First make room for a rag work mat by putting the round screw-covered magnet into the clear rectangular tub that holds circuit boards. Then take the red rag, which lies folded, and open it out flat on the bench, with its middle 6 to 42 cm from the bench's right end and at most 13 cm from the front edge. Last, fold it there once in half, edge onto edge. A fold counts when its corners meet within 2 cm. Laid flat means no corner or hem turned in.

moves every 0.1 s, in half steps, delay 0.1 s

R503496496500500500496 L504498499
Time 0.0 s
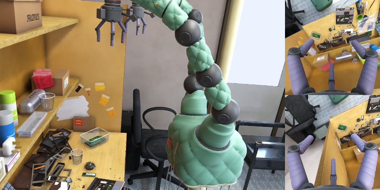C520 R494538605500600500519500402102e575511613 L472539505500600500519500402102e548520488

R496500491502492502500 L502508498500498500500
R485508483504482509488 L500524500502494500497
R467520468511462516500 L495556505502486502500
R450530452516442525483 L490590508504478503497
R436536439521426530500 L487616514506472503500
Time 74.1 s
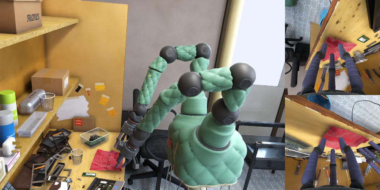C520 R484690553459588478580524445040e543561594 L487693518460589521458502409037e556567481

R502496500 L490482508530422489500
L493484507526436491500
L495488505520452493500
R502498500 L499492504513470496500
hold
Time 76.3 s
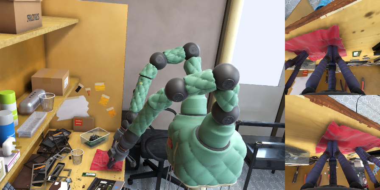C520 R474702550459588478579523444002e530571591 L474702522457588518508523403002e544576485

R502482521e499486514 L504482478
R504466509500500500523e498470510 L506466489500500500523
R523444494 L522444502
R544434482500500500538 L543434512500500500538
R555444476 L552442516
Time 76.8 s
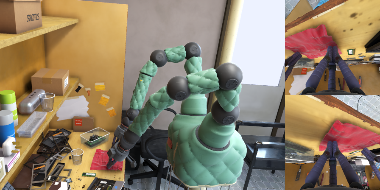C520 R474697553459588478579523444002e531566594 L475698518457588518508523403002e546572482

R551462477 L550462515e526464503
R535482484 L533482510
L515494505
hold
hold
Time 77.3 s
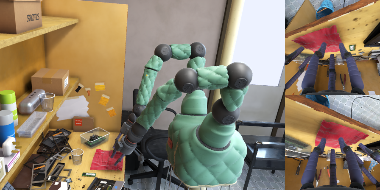C520 R483690549459588478579523444040e536559593 L483690521457588518508523403040e552565483

hold
hold
hold
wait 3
L500496500
hold
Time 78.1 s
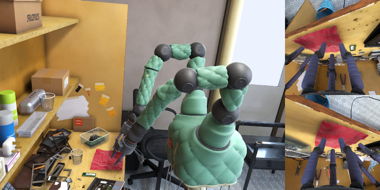C520 R483690549459588478579523444040e536559593 L483690521457588518508523403040e552565483

hold
hold
R504512501 L506510509500502500500
R506526503500502502500e488526498 L509526516500504500500e490526510
R508540503e480534496 L512538521e487538514
R508542503500504502500e476536496 L511544518e489542514
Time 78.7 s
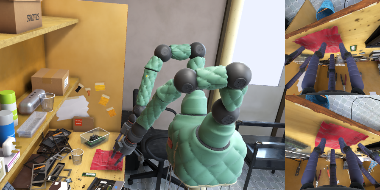C520 R483693550458588478579524443040e534562592 L484693522457588518507523403040e551567484

R506538501 L508540514500502502500e492536511
R506532501500502500492 L505534507500502502492e495534507
R506522499 L506522503e495522503
R504510499500500500484 L504510501500500500484
R507504497 L508504501
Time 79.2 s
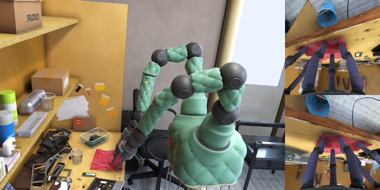C520 R484700550458588479578524442040e532567592 L484700524457588519505523403036e550573486

R507504497500500500490 L508502501500500500490
R507504497502500500490e486504497 L506500503500500500492e493500503
R507502497502500500490e482502497 L506500503500500500490e489500502
R507504495500500500490e484504497 L506502503e487500502
R507506495500500500490 L504502503500500500491e492500501
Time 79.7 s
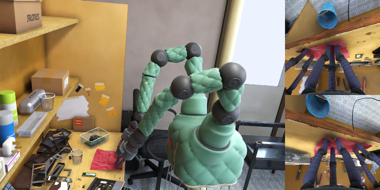C520 R485701549458588479578524442016e530567591 L485701525457588519506523403009e549573486

R507502497500500500493 L506502503e496502501
R507504497500500500493 Le494502501
R505504497500500500495 L504500501
hold
hold
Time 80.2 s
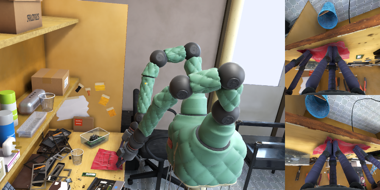C520 R485701549457588479578524442005e530568591 L486702525457588519506523403002e548573486

hold
R502502498500498500490
hold
hold
hold
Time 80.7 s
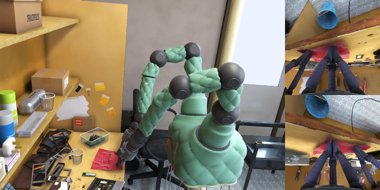C520 R485702549457588479578524443004e530568591 L486702525457588519506523403002e548573486

hold
L502492500500500500510
L502482500502498502529e496486497
L500468498502488509500e518484501
L496458497505480517540e524480502
L496462497507476520500e524486504
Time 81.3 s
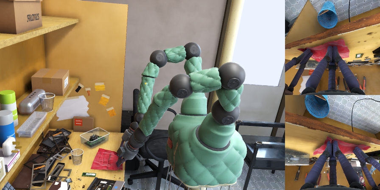C520 R485702549457588479578524443004e530568591 L486700525456588518507524403002e549572486

L496470499507480518500e514488503
L498482500506488511500e504496501
L498490500
L500496500
hold
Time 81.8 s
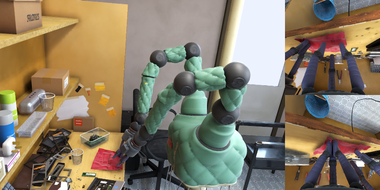C520 R485702549457588479578524443004e530568591 L485695525445582516516529406042e552569487

L502504500
L502512498e486510499
L502520498e480516500
L502524498e478518500
L502524500e477520502
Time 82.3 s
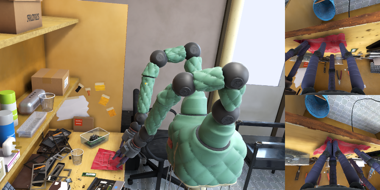C520 R485702549457588479578524443004e530568591 L485696525445582516516529406042e550570487

L502520500500500502492e481520503
Le486512501
L504506501500500500483
L508508501e486506501
L510508502500500498490e484504501
